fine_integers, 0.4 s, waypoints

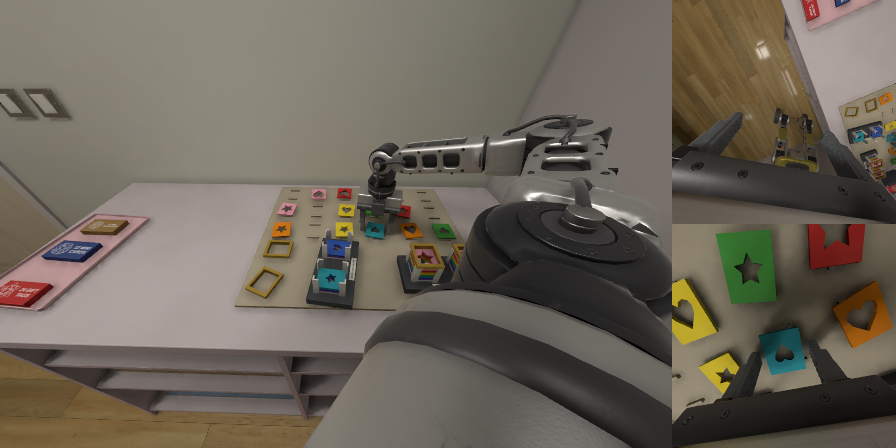R 322 -513 888, -1 0 -100, -90 -44 1, 65. L 481 206 1340, 0 0 -100, 0 -100 0, 110. Base. Head -50 40. Camera 95 -65 1314, 49 -59 -64, -77 -64 0
32181,-51281,88753,26688,-16548,-135,6464,48088,20636,133982,31410,17,14,11000,0,0,0,-8715,6998

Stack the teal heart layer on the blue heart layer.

32215,-51077,89567,26359,-17075,-129,4566,48087,20638,133981,31410,16,13,11000,1,3,1,-8707,6992
